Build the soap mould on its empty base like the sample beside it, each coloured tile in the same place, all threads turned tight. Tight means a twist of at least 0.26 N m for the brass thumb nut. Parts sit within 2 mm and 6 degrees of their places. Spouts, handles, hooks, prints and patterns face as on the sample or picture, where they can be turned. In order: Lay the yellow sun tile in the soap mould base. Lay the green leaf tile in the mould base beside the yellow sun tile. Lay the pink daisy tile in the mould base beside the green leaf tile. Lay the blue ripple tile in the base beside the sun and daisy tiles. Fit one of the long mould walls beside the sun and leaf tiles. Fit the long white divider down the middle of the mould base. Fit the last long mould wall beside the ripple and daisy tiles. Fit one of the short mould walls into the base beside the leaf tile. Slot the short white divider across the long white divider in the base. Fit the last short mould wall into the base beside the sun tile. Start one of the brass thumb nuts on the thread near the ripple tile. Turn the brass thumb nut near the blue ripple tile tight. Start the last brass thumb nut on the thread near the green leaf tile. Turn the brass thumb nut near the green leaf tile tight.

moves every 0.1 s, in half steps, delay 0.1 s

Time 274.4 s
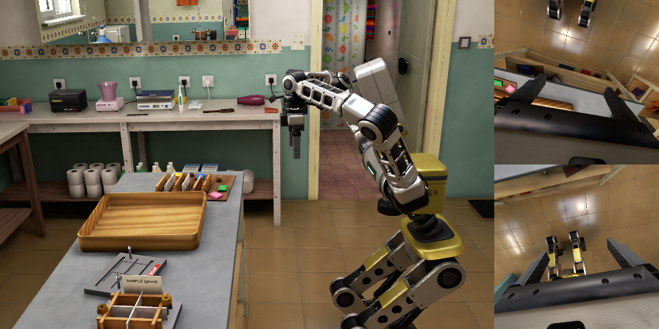C521 R540646694500600500499500600110e588609745 L532635619500600500501500400110e584599572

hold
B503500497
B512500488
B525499476
L496502502 B537499465
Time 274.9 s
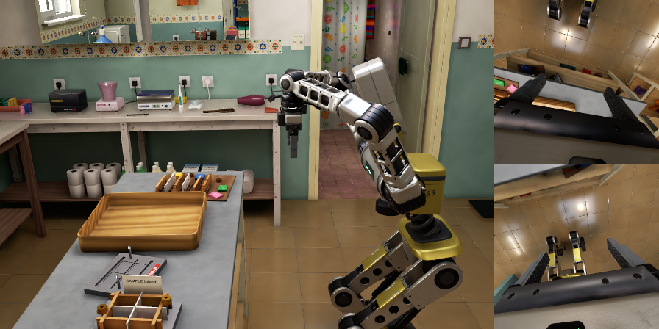C521 R537645697500600500503500600110e586609747 L527634622500600500497500400110e576599574

R497502503 B547498456
B554498448
B560497442
B563496439
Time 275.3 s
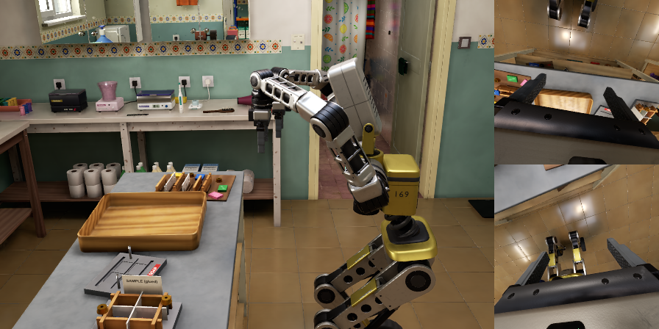C521 R524646710500600500516500599110e581609751 L505635637500600500485500401110e552599581

L500500503 B565496438
L500500503 B563497439
B559497442
B552497448
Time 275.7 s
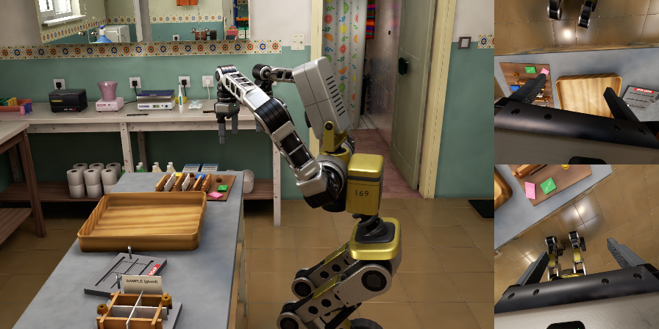C521 R508646733500600500536500593110e572609763 L474635666500600500465500406110e505599604

B544498457
B535499467
B523499477
B511499489
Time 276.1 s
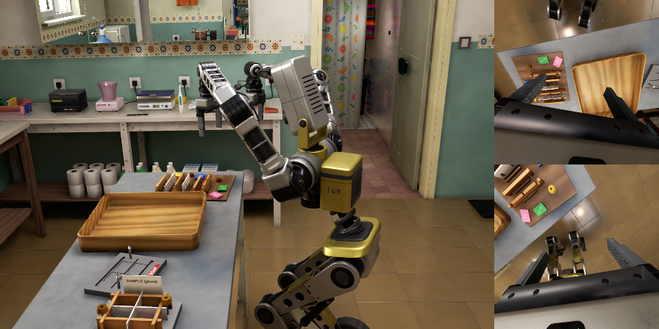C521 R503646746500600500545500589110e569609768 L462635682500600500455500411110e488599616

R503498497 L504498496 B502500493
B499501487
B499500473
L500500503 B500500460
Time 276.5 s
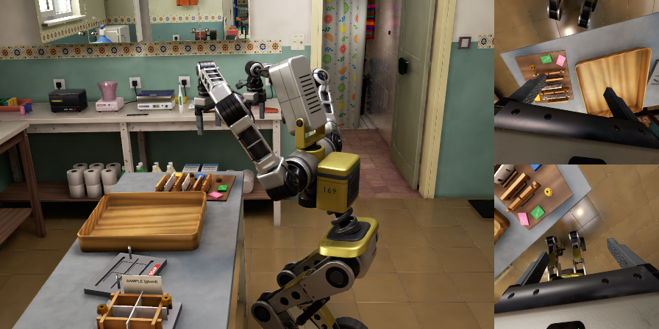C521 R505646748500600500548500588110e571609769 L462635686500600500452500412110e484599620

B501500449
R501500501 L500500503 B501500440
B501500433
B500500427
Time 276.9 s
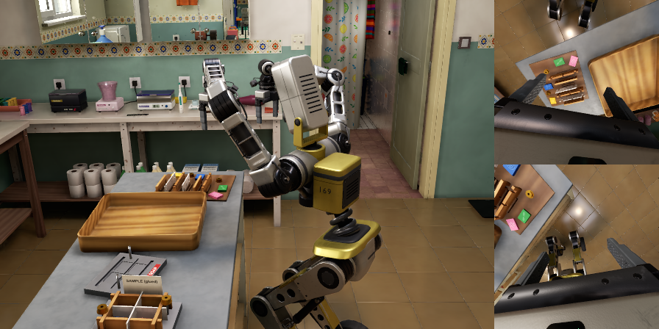C521 R519646756500600500562500579110e586609767 L466635702500600500438500421110e478599632

B500500424
B500500424
B500500427
B500500431
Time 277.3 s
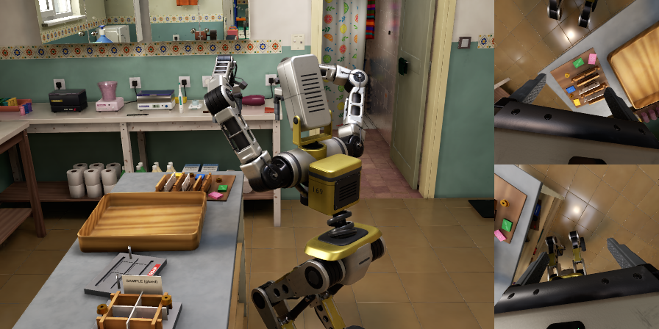C521 R541646763500600500578500562110e608609758 L478635723500600500422500437110e473599651

B500500437
B500500445
B500500456
L499500499 B500500468
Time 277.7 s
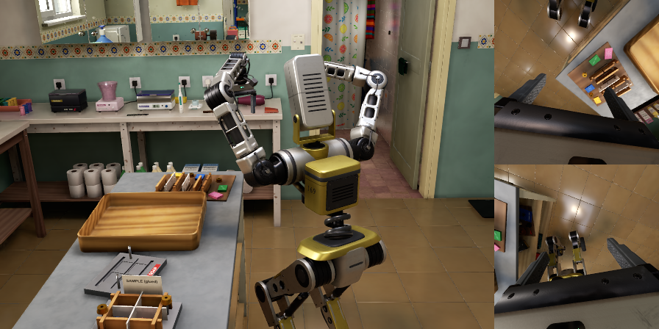C521 R560646765499600500588500547110e626609747 L490635737500600500412500452110e472599668

B500500480
R497500500 L499500499
L499500499
hold
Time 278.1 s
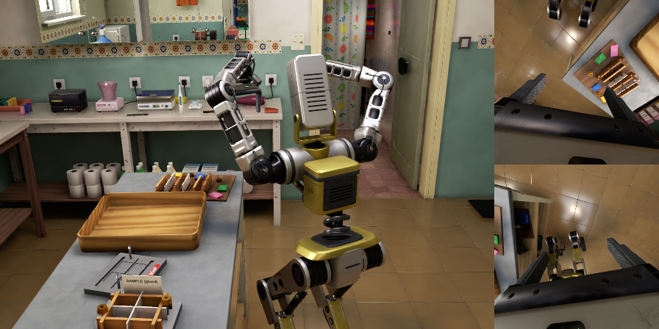C521 R565646765500600500590500543110e631609742 L493635740500600500410500457110e473599674

hold
hold
R500498500 L500498500
R500490500e500490500 L500490500e500490500
R500474500e500474500 L500474500e500474500
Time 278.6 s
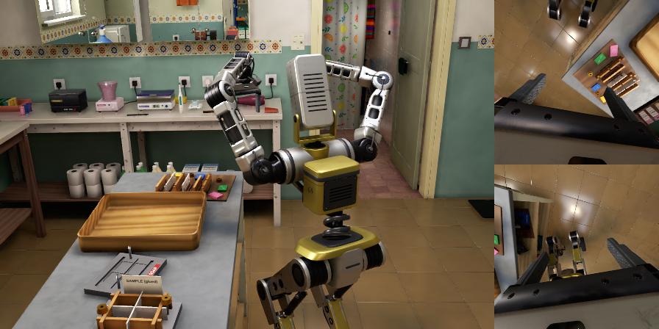C521 R564646765500600500590500543110e631609743 L493634740500600500410500457110e473600673

R500460500e500460500 L500460500e500462500
R500450500e499456499 L500450500e501456501
R500448500e499456499 L500450500e503456503
R500454500e500458500 L500454500e501458501
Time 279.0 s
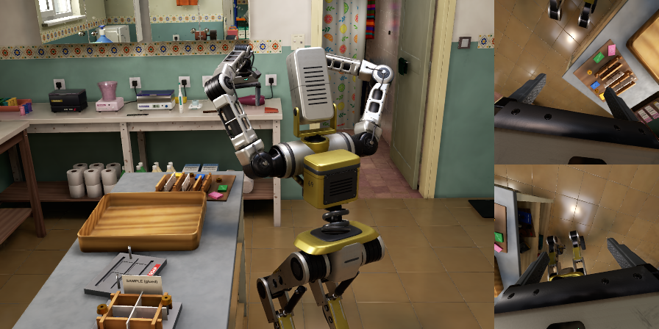C521 R564636765500600500590500543110e630599742 L493625740500600500410500457110e473590674

R500458500e500458500 L500458500e500458500
R500460500e500458500 L500460500e500458500
R500464500e501460501 L500464500e499460499
R500476500e504464501 L500474500e496462499
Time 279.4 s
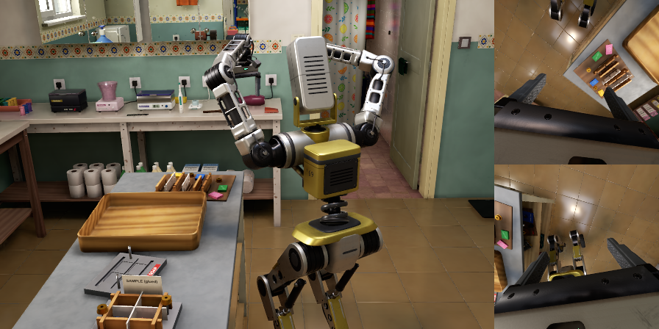C521 R564626765500600500590500543110e630590743 L493616740500600500410500457110e473581674

R500490500
hold
hold
hold
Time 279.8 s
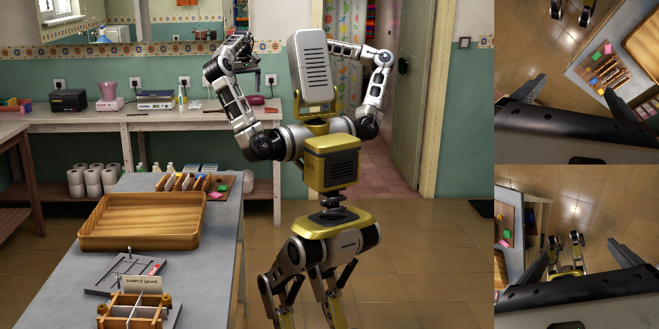C521 R564625765500600500590500543110e631587743 L493614740500600500410500457110e472578673

hold
L486514503500496500460e485510505
L469530509500490500460e468520508
L448550517500484500460
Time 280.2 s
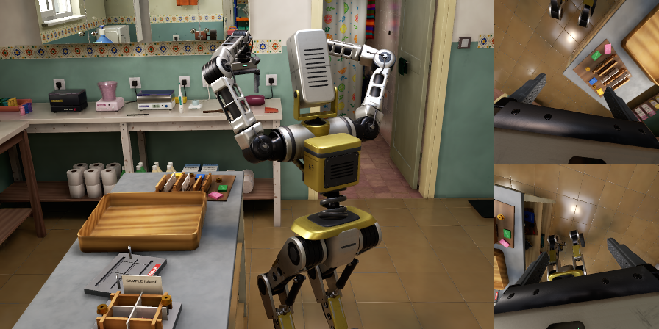C521 R564624765500600500590500543110e631587743 L491615740500600500411500455095e471579674

L437562520500482500472
L430570522500480500500
L426572523500478500500
L426572523500478500500e456540511
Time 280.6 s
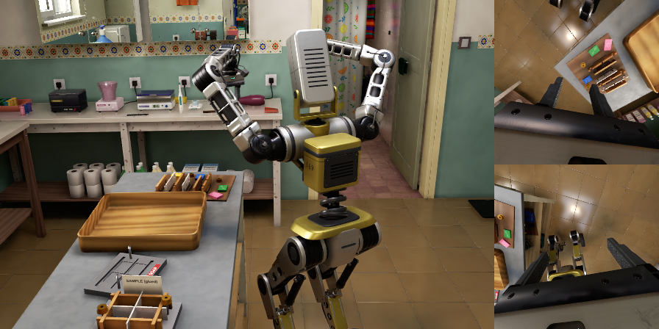C521 R564624765500600500590500543110e631587743 L477629745500600500418500443052e463585675

L428572523500478500500e458542512
L428572523500478500500e459548514
L427572522501478501500e462548514
L426572523501478501500e462554517
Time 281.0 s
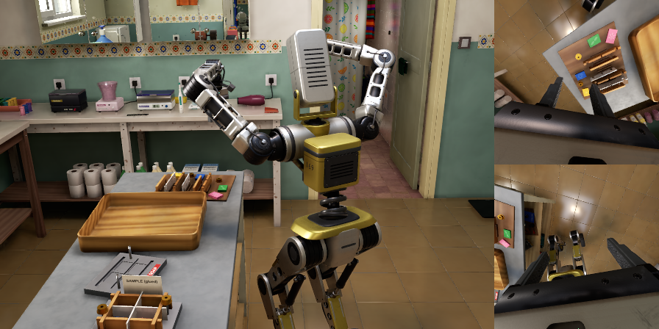C521 R564624765500600500590500543110e631587743 L461645750500600500429500430052e454594678

L426572523500478500500e471552519
L428572523500478500500e475552520
L428570523501478501500e478554520
L428570523501478501500
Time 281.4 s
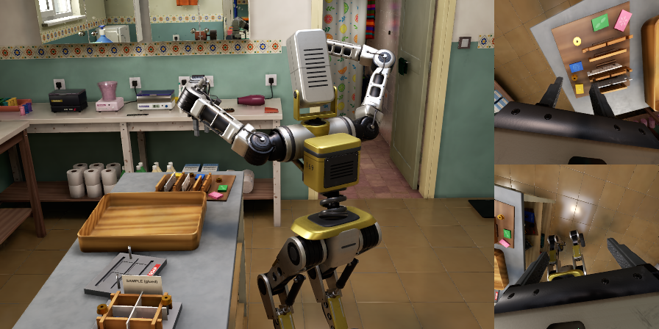C521 R564624765500600500590500543110e631587743 L445661755500600500442500419052e447606682

L426572523500478500500
L427572522500478500500
L428572523501478501500
L428572523501478501500
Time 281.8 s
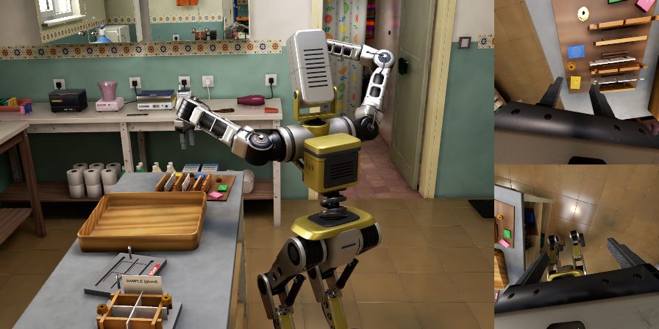C521 R564624765500600500590500543110e631587743 L429677759501600500456500410052e445617688

L431574523501478501500
L451578517500484500500
L473578511500492500500
L489564506
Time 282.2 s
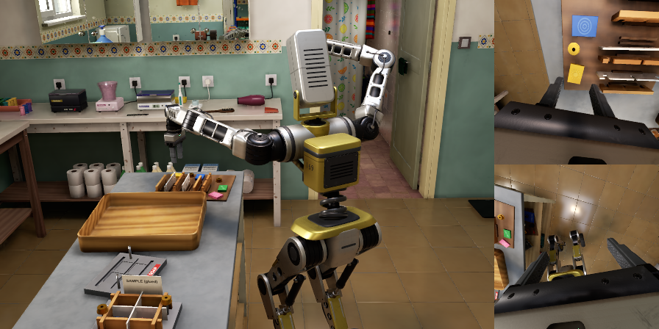C521 R564624765500600500590500543110e631587743 L417693763501600500469500405052e447630698

L496546502
L501524501
hold
L500500500
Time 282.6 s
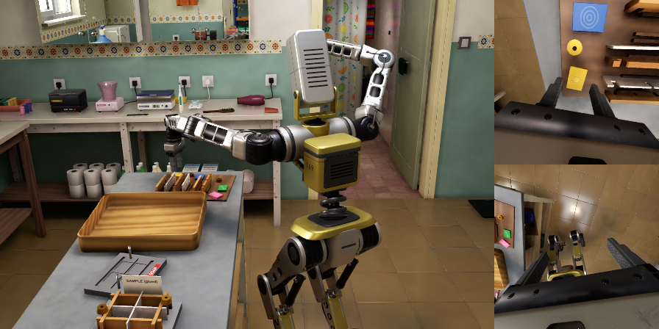C521 R564624765500600500590500543110e631587743 L416702764500600500469500405052e448636700

hold
L500502500
L499514501
L496528502
L499534501
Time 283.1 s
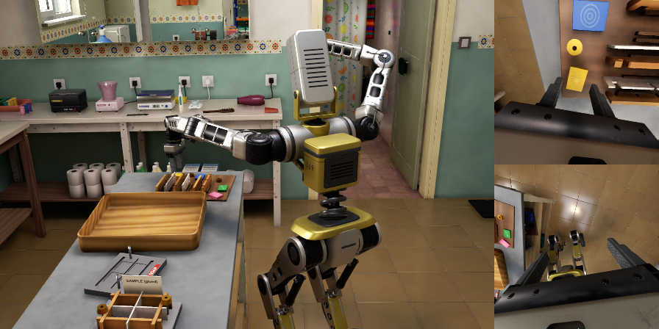C521 R564624765500600500590500543110e631587743 L416704764500600500469500405052e448637700

L500530500500498500500
L500516500
hold
L500500500
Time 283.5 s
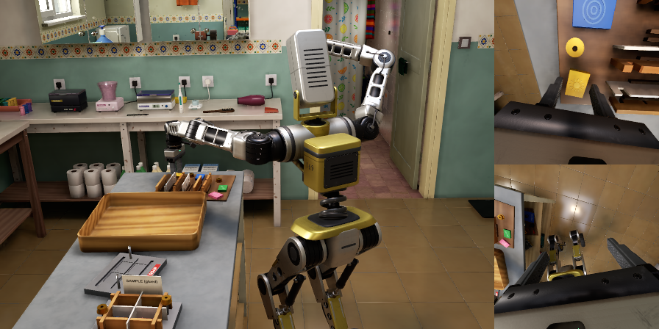C521 R564624765500600500590500543110e631587743 L416709764500600500470500405052e449641701

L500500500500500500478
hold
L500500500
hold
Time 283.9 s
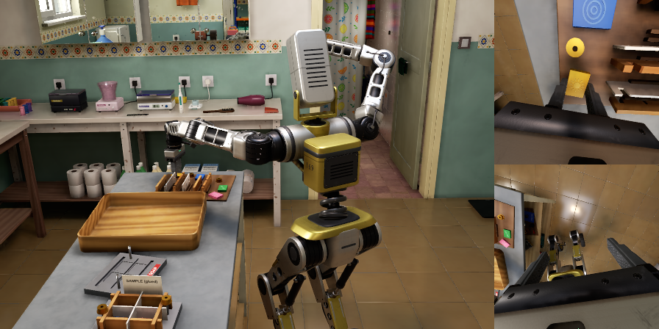C521 R564624765500600500590500543110e631587743 L416709764500600500470500405034e449641701

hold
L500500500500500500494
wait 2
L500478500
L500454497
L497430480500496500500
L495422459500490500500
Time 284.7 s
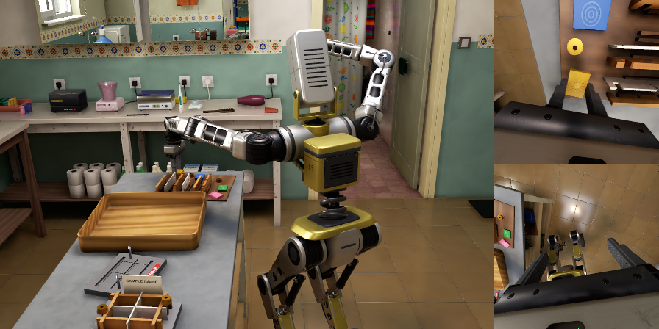C521 R564624765500600500590500543110e631587743 L416702763500600500470500405035e448638700

L491436431500484500500
L491462408500480500504
L489486396499478499500e452480385
L490498391499476499504e459502384
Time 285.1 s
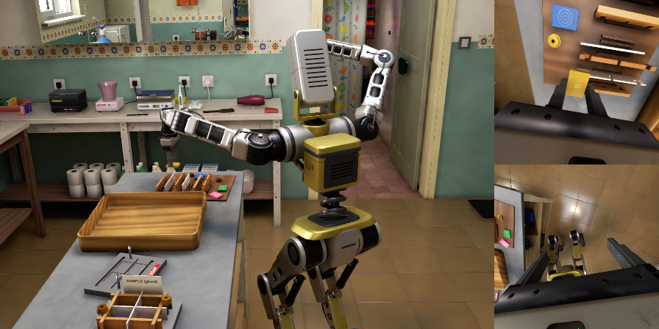C521 R564624765500600500590500543110e631588743 L414691747500600501483501402035e438626682

L489500393499476499500
L489500393500476500500
L492500393499476499500e487526391
L490500391499476499500
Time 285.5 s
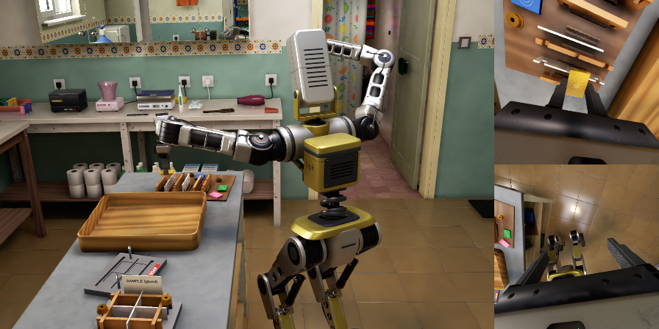C521 R564624765500600500590500543110e631587743 L411691724500600501501501400034e431627657

L487500391499476499500
L487500394500476500500
L487500394500476500500
L489500393497476500500
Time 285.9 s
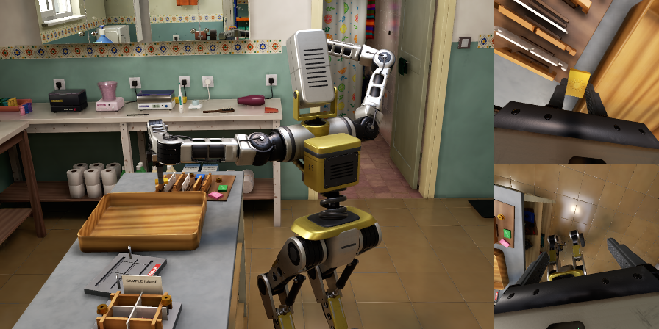C521 R564624765500600500590500543110e631588743 L409691700500600501519501402034e432636634

L489502393497476500500
L489500393499476499500
L487500391499476499500
L489500393500476500500
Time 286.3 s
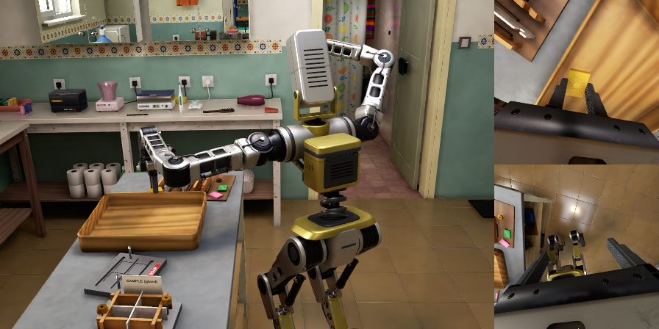C521 R564624765500600500590500543110e631588743 L406691677500600501537500407034e439648616

L489502393500476500500e547530442
L489502393497476500500e548510444
L489500393497476500500e548488444
L489500393500476500500e548478446
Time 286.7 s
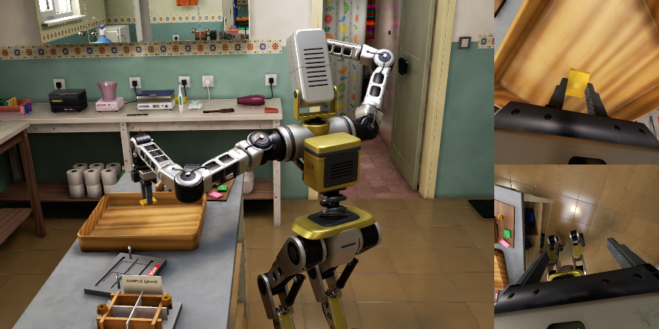C521 R564624765500600500590500543110e631587743 L404691653500600500553500415034e449654603

L489498393500476500500e547466451
L486498393500476500500e547458456
L487498394499476501500e540464466
L487500394499476501500e536480474
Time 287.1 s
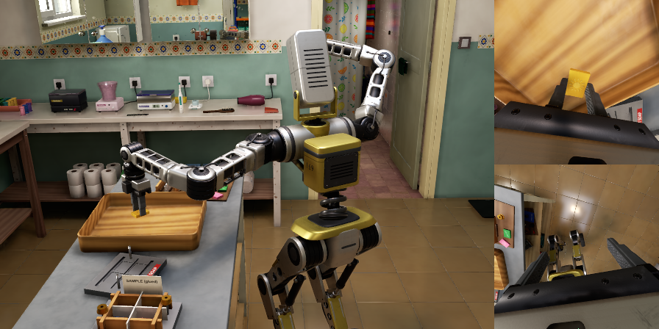C521 R564624765500600500590500543110e631588743 L401690630500600500568500426034e460648592

L489502393500476500500e531494479
L489500393500476500500e526498484
L489500393500476500500e522500488
L489500393497476500500e511500494
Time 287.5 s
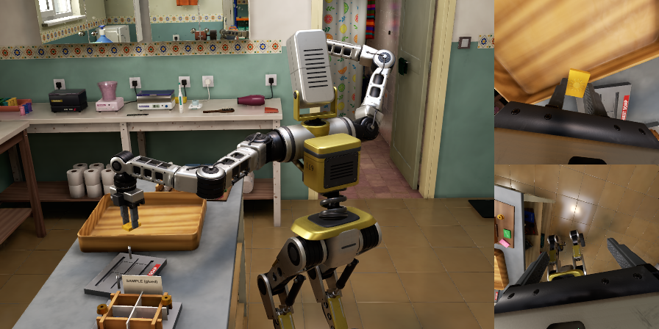C521 R564624765500600500590500543110e631588743 L399690606500600501580500440034e467645587

L489502393497476500500
L487500394500476500500
L487500394500476500500
L487502394499476501500
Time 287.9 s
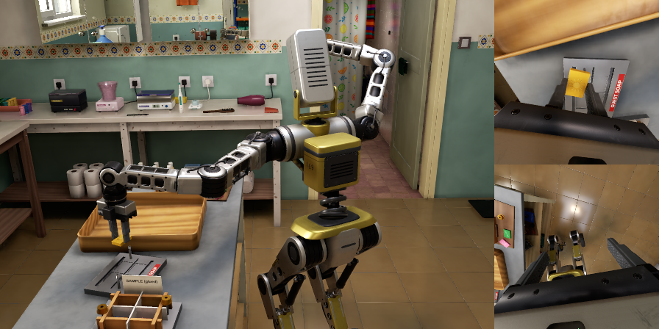C521 R564624765500600500590500543110e631587743 L396691583500600501590500456034e468644586

L489510398499476501500
L488520411499480501500
L491540445497488500500
L497554480
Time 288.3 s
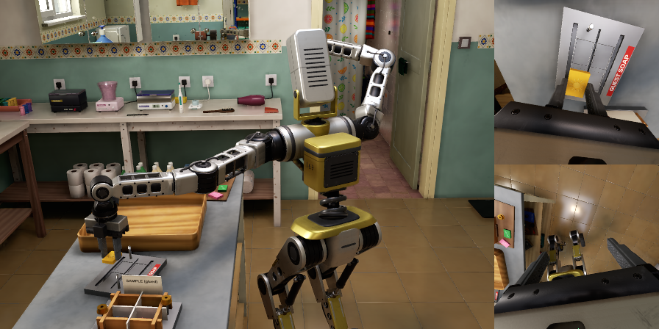C521 R564624765500600500590500543110e631587743 L394694562500600501596500471034e461642590

L497546497
L499528501500500500500e497520503
hold
hold
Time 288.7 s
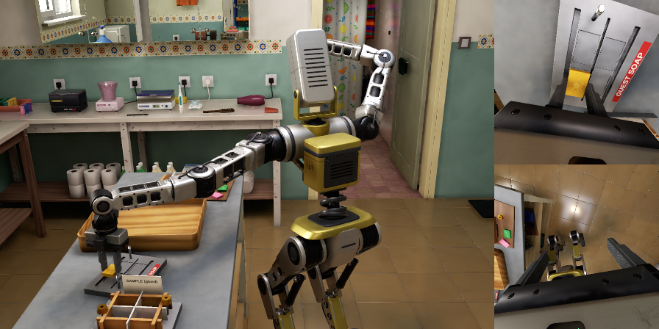C521 R564624765500600500590500543110e631587743 L394702561500600500596500471034e460647592

L500500500
hold
L500502500
L501510496
L501518493
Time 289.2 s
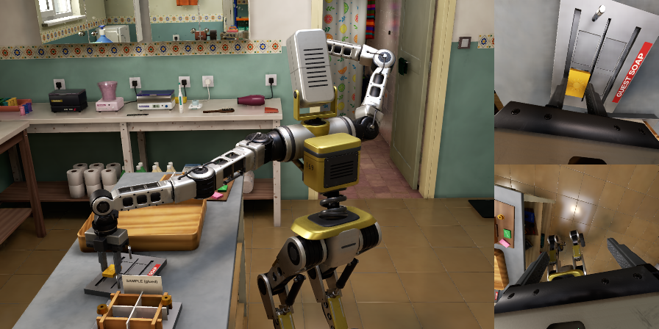C521 R564624765500600500590500543110e631587743 L394703562500600500596500471034e459647592

L501520496
L500518500
L500510500
hold
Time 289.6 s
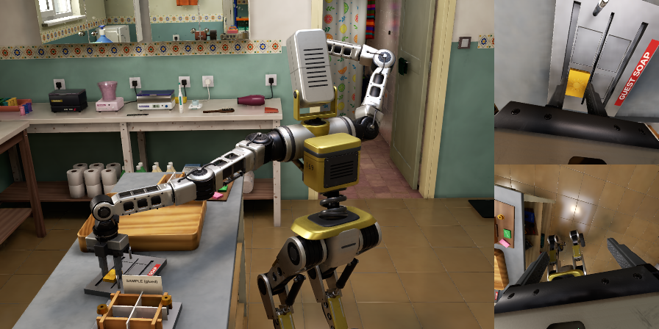C521 R564624765500600500590500543110e631587743 L394707561500600500596500471034e459649592

hold
L500502500500500500510
L500502500500500500503
L500490500
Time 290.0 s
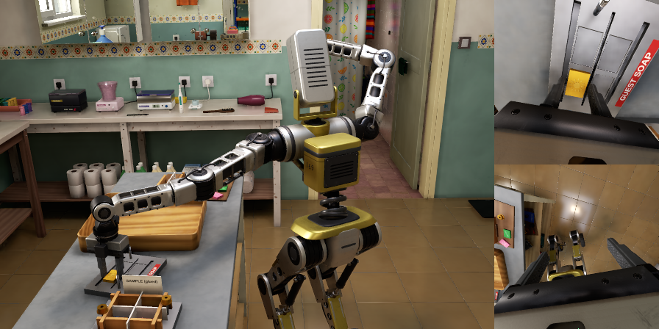C521 R564624765500600500590500543110e631587743 L394707561500600500596500471042e459649593

L501468501
L507448515500498500514
L518434536
L527440559500498500500e556490465
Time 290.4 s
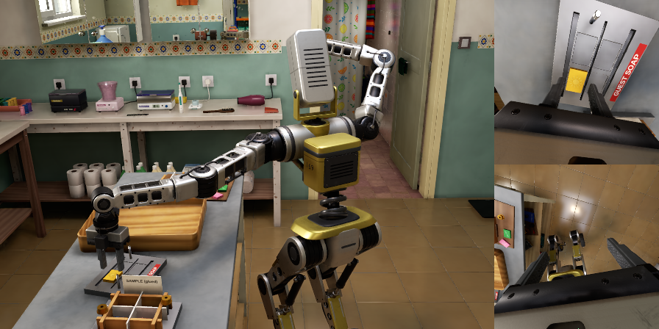C521 R564624765500600500590500543110e631587743 L395699563500600500596500472051e461646591

L536462581500496500500e560500466
L541484594e557510472
L545496598501496499500e548512479
L545500598e539512485
